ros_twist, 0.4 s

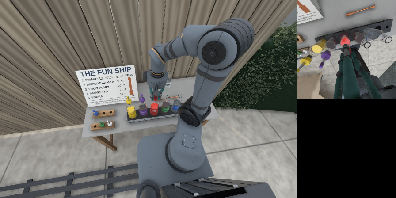R 390 58 255, 0 0 -100, 49 -87 0, 30. Camera 9 158 839, 54 -8 -84, -15 -99 0

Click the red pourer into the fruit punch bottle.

twist: {linear: {x: 0.001, y: 0.002, z: 0.003}, angular: {x: 0.00, y: -0.01, z: 0.00}}
gripper: {position: 0.018}
